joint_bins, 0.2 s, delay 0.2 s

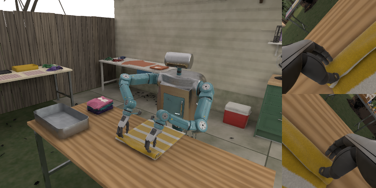R joints 106 25 -114 87 66 -55 72, 606 -118 856, -11 -1 -99, 99 5 -11, 37, tips 15 21 124, 21 73 125, 4 73 125. L joints 57 14 -38 88 22 -92 35, 603 123 856, -12 0 -99, -99 3 12, 37, tips 15 -21 124, 21 -73 125, 4 -73 125. Torso joints 245. Base. Camera 1403 690 1576, -72 -60 -34, -64 76 2

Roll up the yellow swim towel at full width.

124 121 132 109 142 124 110 105 128 128 128 128 128 128 128 128 128 135 123 128 109 131 131 122 104 128 128 128 128 128 128 128 128 128 128 128 128 128
